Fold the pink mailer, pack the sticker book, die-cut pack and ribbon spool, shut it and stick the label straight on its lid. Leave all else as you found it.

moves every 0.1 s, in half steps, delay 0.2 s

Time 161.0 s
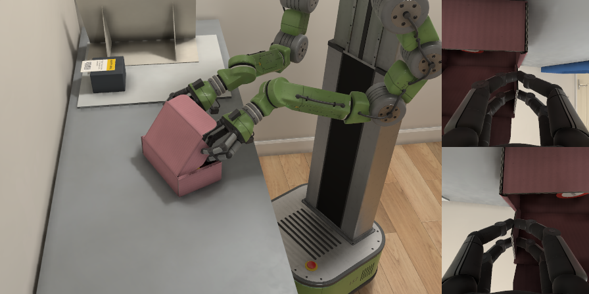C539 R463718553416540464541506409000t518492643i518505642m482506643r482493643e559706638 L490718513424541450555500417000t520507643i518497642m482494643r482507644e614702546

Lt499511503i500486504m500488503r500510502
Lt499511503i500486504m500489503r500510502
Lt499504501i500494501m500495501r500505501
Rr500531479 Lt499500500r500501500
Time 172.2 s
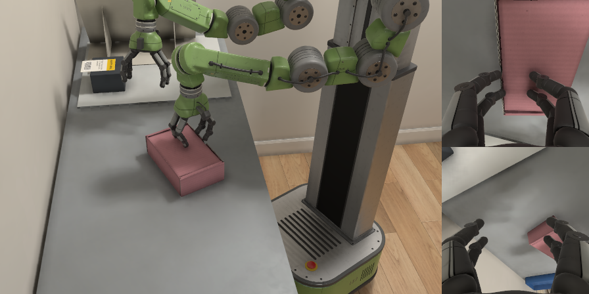C539 R443708588494597475597500474106t518439647i518561647m482560646r482439647e516678619 L480727541499600500413499450047t518531647i518468647m482475645r482530646e557673544

R502500498 Lm500487502
Lt500503500m500487502
Lt500502500m500486502
Lm500486502
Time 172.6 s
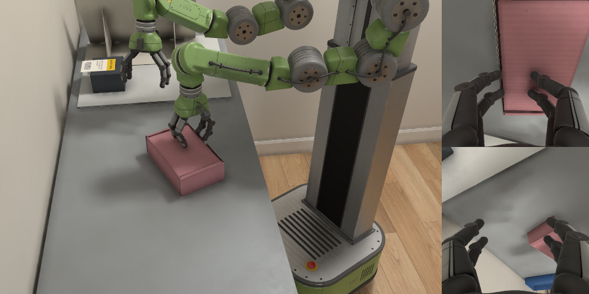C539 R443708588494597475597500475106t518439647i518561647m482560646r482439647e516678619 L479727541499600500413499450049t518533647i518468647m482472646r482531647e557673544

Lt500500501m500486502
Lm500485502
R497488512504500502500t500499500i500501500m500502500r500498500 Lt500499500
R488468535508500505500 Lm500485502r500502500
R480446561510500505500t500498500i500503500m500503500r500498500 Lr500501500
R475434578510500505500 Lt500499499
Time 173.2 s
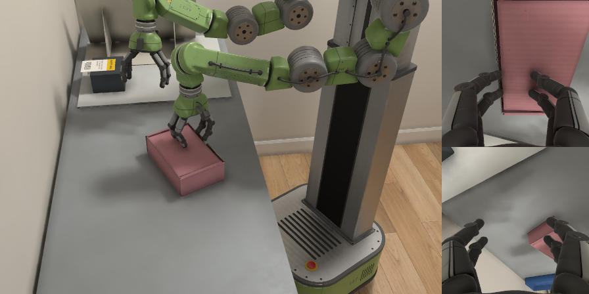C539 R442708589493597476597500475106t518439647i518561647m482561646r482439647e516678619 L479727541499600500413499450049t518533647i518468647m482470646r482533647e557673544

R472426586510500505500t500498500i500503500m500502500r500498500 Lt500499500
R472424588512500505500t500498500r500498500 Lm500485502r500501500
R472424588512500505500t500498500i500502500m500502500r500497500
R472426588512500505500t500498500m500502500 Lr500501501
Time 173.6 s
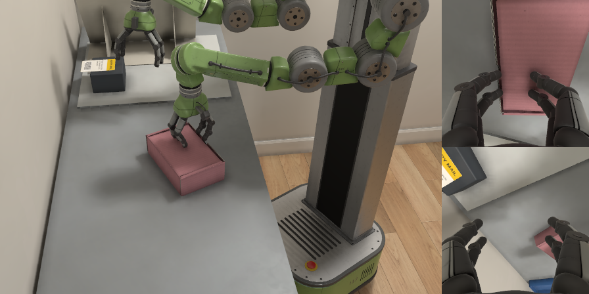C539 R437695604490598482597505475111t518436647i518564647m482564647r482437647e512667623 L479727541499600500413499450048t518532646i518468647m482469646r482532646e557673544

R470426586512500505500t500498500i500502500m500503500r500497500 Lm500486502
R470424586512500505500 Lr500500501
R472424586512502507500t500498500i500502500m500502500r500498500
R472424588512502507500 Lm500487502
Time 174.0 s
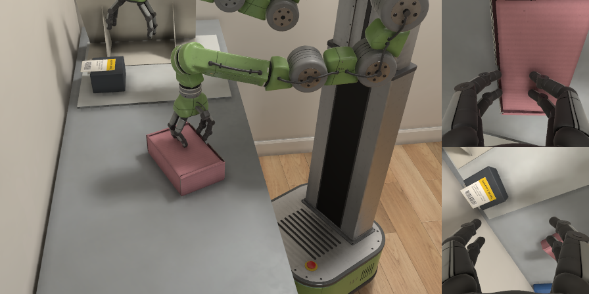C539 R430680623487599489596510476117t518434647i518566647m482566646r482434647e507653628 L479726541499600500413499450047t518531647i518468647m482469647r482532647e557673544

R472426588512500505500t500498500i500502500m500502500r500498500e462448532 Le500506500
R472424586512500505500 Lr500501500
R475430580512500507500t500498500i500502500m500503500r500498500 Lr500501500
R477438571512500507500t500498500i500502500m500502500 Lm500488502
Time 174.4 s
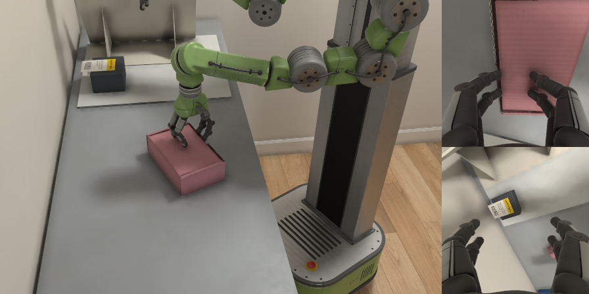C539 R423664642484599497596515476121t518431647i518569647m482568646r482431647e500640634 L479726541499600500413499450047t518531647i518468647m482468647r482531647e557673544

R485456549510500505500 Lm500489501
R495478522
hold
L508510501
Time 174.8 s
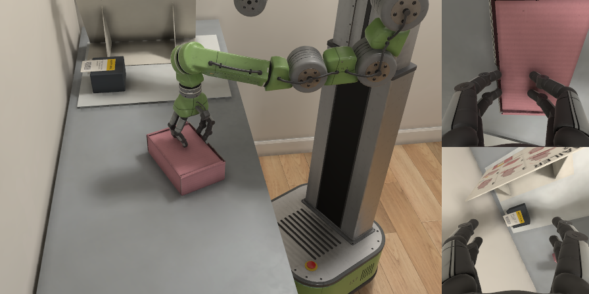C539 R417652657481598504596520478126t518429646i518571647m482571646r482429647e494630640 L479726541499600500413499450047t518531647i518468647m482468647r482531647e557673544

Lm500490501
hold
R502504496500504500500r500499500 L508508501t500497500i500503500m500498501r500498500
R493528487496526498500 L508494501t500495499i500507498m500505499r500494499
